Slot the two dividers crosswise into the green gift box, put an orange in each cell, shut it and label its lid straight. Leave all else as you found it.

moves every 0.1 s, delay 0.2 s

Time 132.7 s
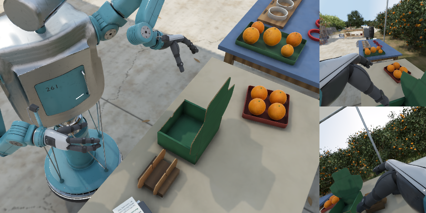C549 R446693388586526545551472419096t515488623i521606624m504606625e345739409 L530676462559576472452505412096t515512623i521394624m504394625e504618517

hold
R500497500e495495494 L500497500e496494500
R499490501e488485486 L499490501e490481500
R499481501e484474482 L499481501e486470500
R499475501e486468482 L499475501e485465500
R500473500e489468484 L499474501e486466500
R500477500500500500500e491470489 L500477500500500500500e489470500
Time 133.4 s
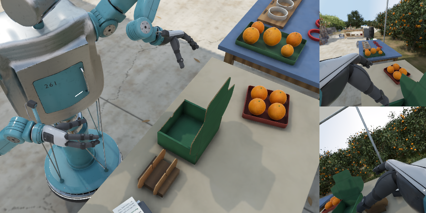C549 R446687389586526545551472419096t515488623i521606624m504606625e342733404 L530670462559575471452504412096t515512623i521394624m504394625e501611517

R500479500e492472492 L501478499e490472499
R500481499e492473494 L501481500e492474498
R500482499e492472494 L500482500e493474497
R501486499e490472496 L500486499e494474494
Re491480496 L501493499e495482493
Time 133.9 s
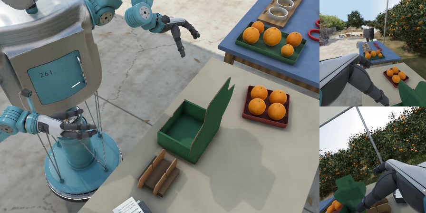C549 R446674389586525545551472419096t515488623i521606624m504606625e337717398 L530658462559575471452504412096t515512623i521394624m504394625e495595517

hold
hold
hold
hold
L499499500
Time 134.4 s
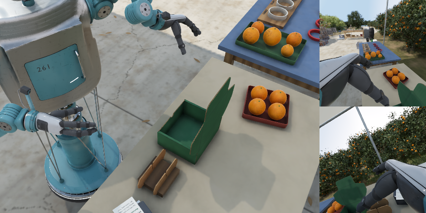C549 R447672388586526545551472419096t515488623i521606624m504606625e333709396 L530656462559575472452505412096t515512623i521394624m504394625e493588515

B500505502
B500514505
B501526509
B501538514
B501548518
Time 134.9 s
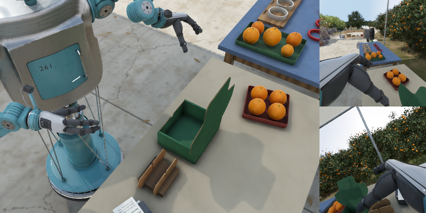C549 R450672391585525545551472419096t515488623i521606624m504606625e336709398 L533655465560575472453505412096t515512623i521394624m504394625e494588517

B501555520
B501560521
B501563523
B501564524
B501562523
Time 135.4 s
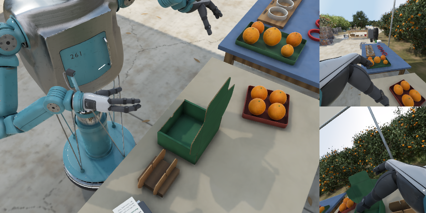C549 R480672413582525552557472423096t515488623i521606624m504606625e364709410 L557656493561575476459505409096t515512623i521394624m504394625e513588540

B501558521
B501552519
B501544516
B501534513
B500523509
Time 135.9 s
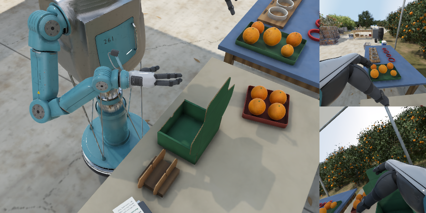C549 R512672441577526558563472428096t515488623i521606624m504606625e397709428 L582656527563575481467504406096t515512623i521394624m504394625e535588571

B500511504
hold
hold
hold
hold
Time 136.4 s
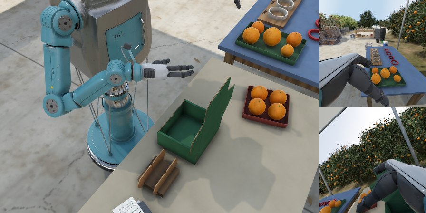C549 R519672448576526560565472429096t515488623i521606624m504606625e407709435 L588656536563575483469504405096t515512623i521394624m504394625e541588581

hold
hold
hold
hold
Ri501500500
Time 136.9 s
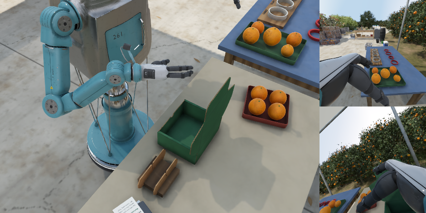C549 R519672448576526560565472429096t515488623i521606624m504606625e407709435 L588656536563575483469504405096t515512623i521394624m504394625e541588581

Ri502500500m501500500
Rm502500500
Rm502500500
hold
Ri501500500
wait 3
Li501500500
Li502500500m501500500
Lm502500500
hold
Li501500500
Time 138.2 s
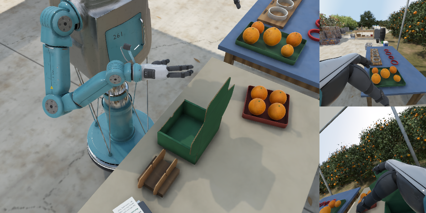C549 R519672448576526560565472429096t515488623i524605624m506606625e407709435 L588656536563575483469504405096t515512623i523395624m505394625e541588581

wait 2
Ri500498501 Li500502501
R500502498503499499500t500505501i500491501m500494500 L499501498498500502500t500495501i500509501m500506500e503504505
R500504496507499497500t500511501i500486501m500488500 L498501496495500505500t500489501i500514501m500512500e507509511
R499506494511499496500t500511501i500488500m500488500 L497502494491499508500t500489501i500512500m500512500e510515517
R498508492514498495500t500513500i500490500m500488500 L496503493488498511500t500487500i500510499m500512500e508515519
R499509491516497494500t500512500i500489500m500488500 L495504492486498512500t500488500i500511500m500512500e506514519
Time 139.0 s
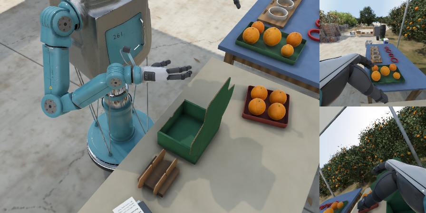C549 R519673447576519562565475428085t515496624i524594626m506598625e406709435 L587656534560577479469498405086t515504624i524406626m506402625e542590583

R499510490518497493500t500512500i500489500m500488500 L494503491486499513500t500488500i500512500m500512500
R499510491518498493500t500512500i500489500m500488500 L494503491486499513500t500488500i500512500m501512500
R499510491518498493500t500511500i500488500m500488500 L495504491485499513500t500489500i500512500m501512500
R499509492518497493500t500510500i500495500m500489500 L495504491485499513500t500490500i500505500m500511500e502513515
R499510490518498493500t500508500i500494500m500495500 L495504491486499513500t500492500i500505500m500505500e502513514
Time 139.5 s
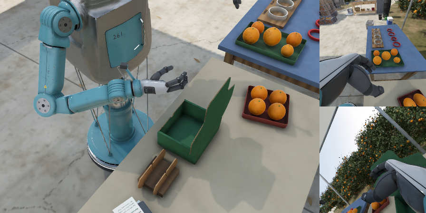C549 R518676443573490567566490426051t515513624i524578626m506580625e399707434 L583658529542582460476468408050t515487624i524423625m506420625e546597592

R499511488518498493500t500503500m500496500 L495504491486498513500t500497500m500504500e504515514
R499510489518497493500t500503500 L494505491485498513500t500497500
R499509492518497493500i500498499m500497499 L495505491485499513500i500502500m500503500
R499509493518498493500i500500499m500499500 L495505492485499513500i501500500m500501500
R499509493518498492500i500501500 L495504491485499513500
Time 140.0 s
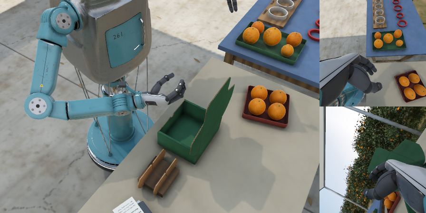C549 R518681437567459562570505428033t515522624i524570626m506571625e399693419 L580660524524576440490440421034t515478624i524430625m507429625e548605600

R499509493518498492500 L495504491485498513500i500499500
R500509493518498492500 L496504491485498512500
R500509493518498493500 L497503491484498511500
R500508493517498492500 L498501492484497511500
R500508494517499492500 L498500492484496510500
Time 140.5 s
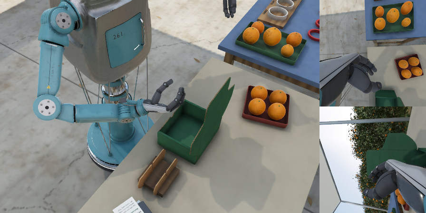C549 R517684433557432546574518435033t515523624i524571625m506570625e404697421 L577662518511560421508420440032t515477624i524430625m507430625e551618607

R500508494518499492500 L499499491484496510500
R500508493518499492500 L500499491483496509500
R500508494517499492500 L501498492483495509500
R500508494517499491500 L502497492483495508500
R500507494518499491500 L502496492483494508500
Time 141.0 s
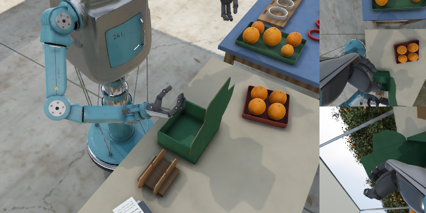C549 R516688428544413522579526444033t515523624i524571625m506570625e409702426 L576661513508535407527409468032t515477624i524430625m507430625e551633612

R500507494518499492500 L502496491483494508500
R500507494517499492500 L503495491483494507500
R500507494517499492500 L503495492483494507500
R500507494518499492500 L503495492483494507500e494528502
R500506494518499491500 L503495491483493508500
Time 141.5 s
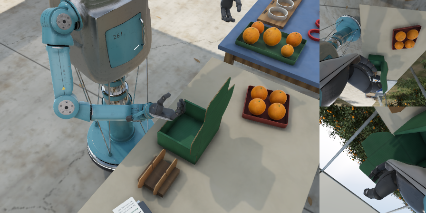C549 R516691424529405494584529454033t515523624i524571625m506570625e415708432 L578657508515507401542409500032t515477624i524430625m507430625e550650615

R500506494517500491500 L503496491483493508500
R500506494517500491500 L503496491483493507500
R500506494517500491500 L504496491484493508500
R500505494517500491500 L504496491484493508500
R500505494517500491500 L504498490485492509500
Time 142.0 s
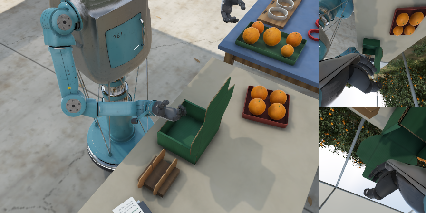C549 R515695419514408463589527465033t515523624i524571625m506570625e420712439 L580654504529479406552422533032t515477624i524430625m507430625e547664616

R500505495517500491500 L504500491486491510500
R500504494517500490500 L505502491487491511500
R500504494517500490500 L505503491487491511500
R500504494517501491500 L506504492488490512500
R500504494517501491500 L506505492489490513500
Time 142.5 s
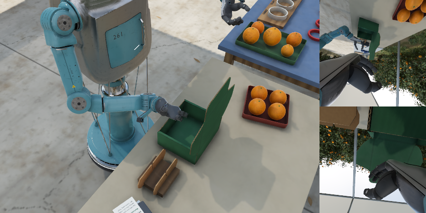C549 R514698415499423437594521472033t515523624i524571625m506570625e423714445 L583653499548463420557444560032t515477624i524430625m507430625e544673614

R500504494517500490500e506501507 L506506491490490514500
R500504493517500490500e505500506 L507506491490490514500e517462499
R500503493517501490500e505501507 L507507492491490514500
R499504493517501491500 L509508494492490514500
R499503493517500491500 L509509493492490515500
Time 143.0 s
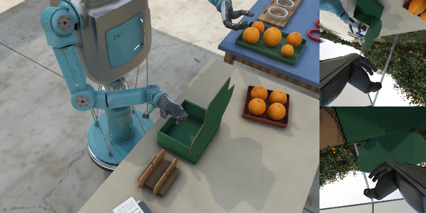C549 R514701411486448416596512477033t515523624i524571625m506570625e427715450 L587655495570464438555472579032t515477624i524430625m507430625e549664614

R500503493517500490500 L506511491493491516500
R500504493517501490500 L503512488495492517500
R499503493516501491500 L501512487496494517500
R499502495510501495500 L500507491498497511500
L500503497
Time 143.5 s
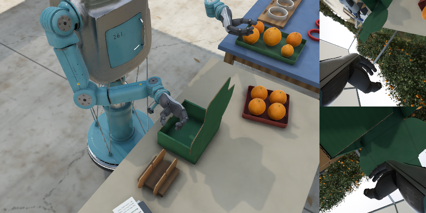C549 R513704407478479405597502477033t515523624i524571625m506570625e429716454 L591661491587480455545497589032t515477624i524430625m507430625e554666607

R500500500500500500500
hold
R500500500501500499500 L500500499500500501500
R500501497507500496500 L499505492499499508500
R499502493513501493500e503498496 L496511485498498515500
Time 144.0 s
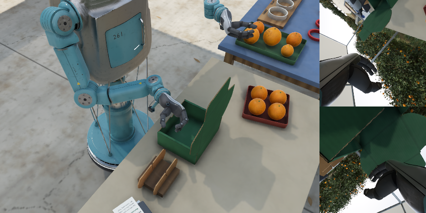C549 R513705406477486404597500477033t515523624i524571625m506570625e429717455 L592663489589486457544501590032t515477624i524430625m507430625e555668604

R499503492516501491500e504495487 L494515480499499519500
R499503491517502491500e503493482 L492516479501501520500
R499503491517502491500e503494485 L491515479501503519500
R499503491517502491500e502493484 L490515478502504519500
R499503491518501491500e501492480 L489516477503505519500
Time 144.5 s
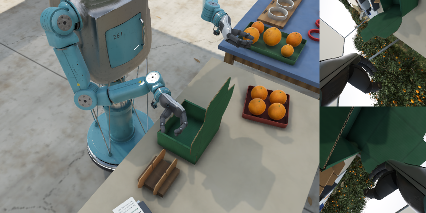C549 R512707402475513404596493474033t515523624i524571625m506570625e431715451 L589670481590512458541514590032t515477624i524430625m507430625e558672596

R498503491518501491500e500493484 L487516477503506519500
R498503491517502491500e500497493 L487516478503506518500
R498503491517502491500e500499498 L488514479502506516500
R498504490517502491500 L491511483502505513500
R498504490517502491500 L494508488502504509500
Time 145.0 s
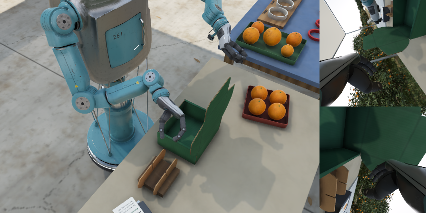C549 R511710398477547414594486468033t515523624i524571625m506570625e431712444 L582680469576542451542524587032t515477624i524430625m507430625e562673585

R498503490517502491500 L497504495501502505500
R498503490517501491500 L498501499
R498504490517501491500
R498505489517502491500 L500500500
R498505489517501492500
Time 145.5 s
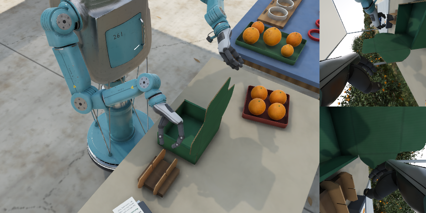C549 R511713393485574434590482460033t515523624i524571625m506570625e431711443 L579683464569552449543527586032t515477624i524430625m507430625e563673580

R498504489517501492500
R497504489518501492500
R497505489518500492500
R497506488518500493500
R497506488518500493500
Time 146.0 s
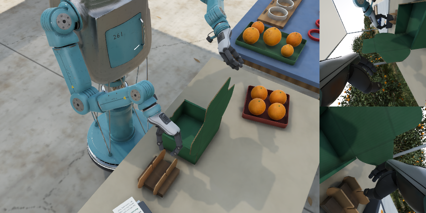C549 R510717389497593462586483452033t515523624i524571625m506570625e432710441 L579683464569551449544527586032t515477624i524430625m507430625e563673580

R498506489518500493500
R497506489517500493500
R497506488518500493500
R497506488518500493500
R498507489518500493500
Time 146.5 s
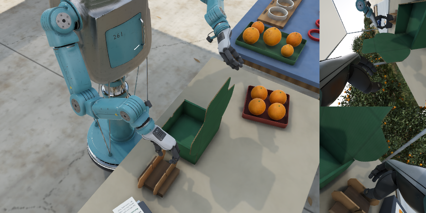C549 R509720384510599494584488448033t515523624i524571625m506570625e432708437 L579683464569551449543527586032t515477624i524430625m507430625e563673580

R498507489518500492500
R497507488518500492500
R497507488517500493500
R497508489517500494500
R498508490516500494500
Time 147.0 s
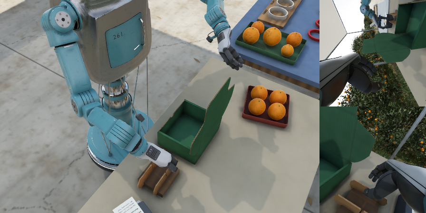C549 R508724379524593527583495445032t515523624i524571625m506570625e434703432 L579683464569551449543527586032t515477624i524430625m507430625e563673580

R498506492512500495500
R499503495508500496500
hold
R500501499501500500500
hold
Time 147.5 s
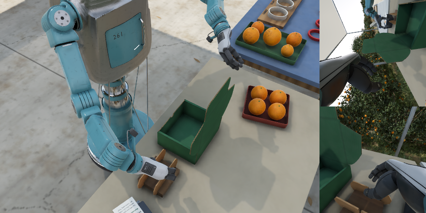C549 R508726376532582548583500445032t515523624i524571625m506570625e436698426 L579683464569551449543527586032t515477624i524430625m507430625e563673580

hold
R503505504t500503500i500497500m500497500
R506511508500501500500t500505500i500495500m500495500
R508515510t500505500i500495500m500495500
R508516510t500505500i500495500m500495500
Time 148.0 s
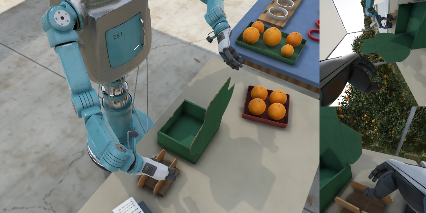C549 R508728377532582548583500445030t515524624i524569625m506569625e436697426 L579683464569551449543527586032t515477624i524430625m507430625e563673580

R506516509t500505500i500495500m500495500
R505513508t500504500i500495500m500495500
R503507505t500504500i500494500m500495500
Rt500505500i500494500m500495500
Ri500494500m500495500
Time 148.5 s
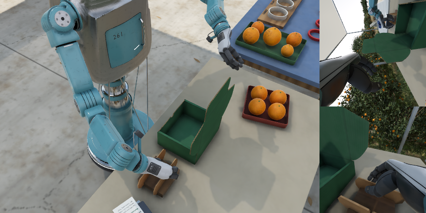C549 R512735381532582548583500444015t516531625i524562626m506561626e437701430 L579683464569551449543527586032t515477624i524430625m507430625e563673580

Rt500505500i500494500m500495500
Rt500505500i500494500m500495500
Rt499505500i500495500m500495500
R500499500t499502499i500497499m500498499 L499500499500501500500
R500491500t500506498i499496498m500498498 L494500496502503501500
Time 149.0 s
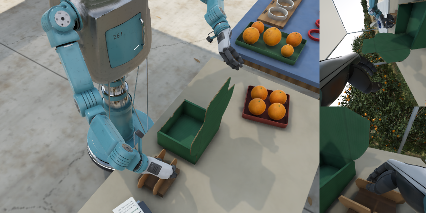C549 R512735381532582548583500444001t516537625i524553626m506554626e437701430 L579683464569551449543527586032t515477624i524430625m507430625e563673580

R500481500t501511496i498495497m500496497 L488500492504505503500
R500466500498499500500t502516494i498496498m500495497 L479499486506508506500
R501457502496498501500i499497498m500496498 L472499482508510508500
R502463505491495503500t503516494i499496498m499494498 L468499479509513509500
R502476508486493504500t503515495 L468500479509514509500
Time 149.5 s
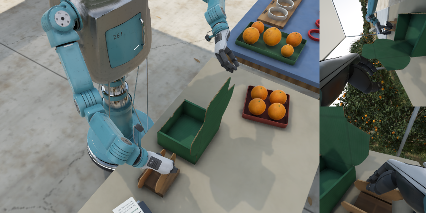C549 R512725381531583546583499445000t514538624i523549625m506552625e437701430 L572683460561559447550524583032t515477624i524430625m507430625e565670577

R503487510484492505500 L470500480507515510500
R503494510484492505500 L471500481505516510500
R503497510483492505500 L474500483502517511500
R503497509483492505500 L477500485501517511500
R503497509484492505500 L480500486499516511500
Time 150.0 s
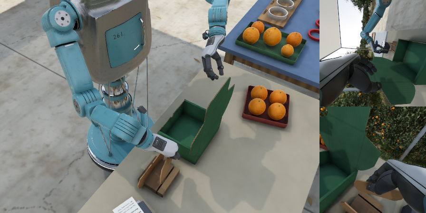C549 R513716385519595526590493457000t514537625i523549625m506552625e437700429 L555684449534574442567524570032t515477624i524430625m507430625e568664563

R502498510484492505500 L481500487497516511500
R502498510483492505500 L482501488497516511500
R503498510483492505500 L483501489496516511500
R503498510484492505500 L483500488496516511500
R502499510484492505500 L483501488496516510500
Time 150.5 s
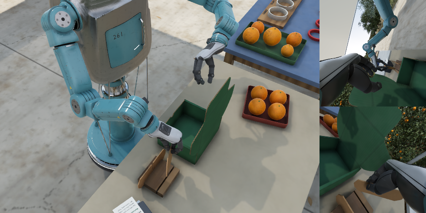C549 R514714389508600496596491473000t514537625i523549625m506552625e435702430 L544684442501576435578540548032t515477624i524430625m507430625e566668553

R501499510483492505500 L484501488496515510500
R502499510483492505500 L486502489497514509500
R502498510484492505500 L489501491498511507500
R502499510484492505500 L492501493498508505500
R502499510483492505500
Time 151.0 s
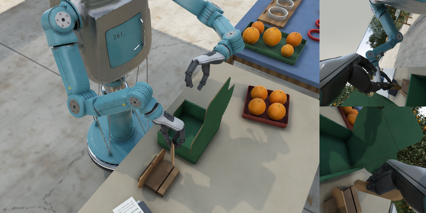C549 R515713393502594467599495490000t514537625i523549625m506552625e432704431 L534684436469569434579557523032t515477624i524430625m507430625e559677540

R502499510483492505500 L498500499
R502499509483492505500
R502500509483493505500t504516495i499497499
R501500509484493505500
R501500510484492505500
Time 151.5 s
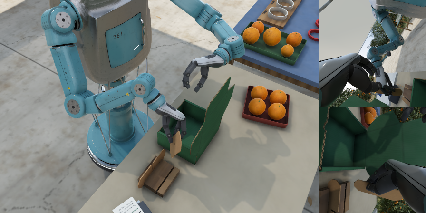C549 R516712397500579439600503505000t514537625i523549625m506552625e429705431 L532685434464567435578560518032t515477624i524430625m507430625e557678535

R501500509483492505500
R501500509483492505500
R501500509483492505500
R501500509483492505500
R501500508483492505500
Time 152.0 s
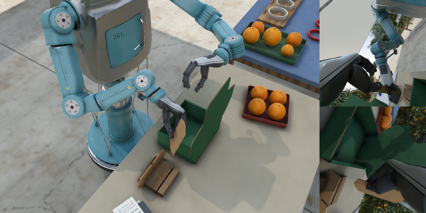C549 R516711401504557418597516516000t515538625i523550626m506552625e426705431 L532685434464567435578560518032t515477624i524430625m507430625e557678535

R501500508484492505500
R501501508484492505500
R501501508483492505500
R500501508483493505500
R500501508483493505500
